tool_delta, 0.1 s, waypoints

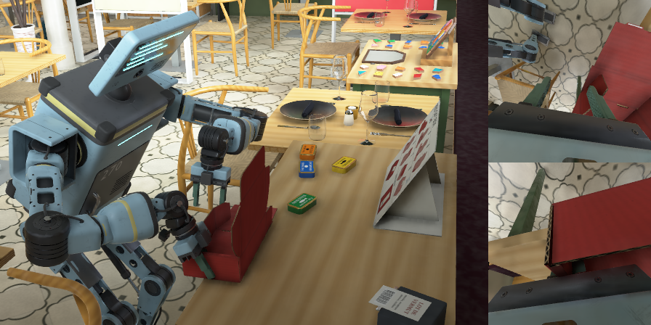R -118 891 1275, 45 88 -14, 30 0 95, 9. L -139 856 1577, -12 99 -11, 95 9 -28, 70. Base. Camera 1692, -2 42 91, 100 4 0

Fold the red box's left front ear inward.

R500499502500500499491 L483529502496500500501 B500500500
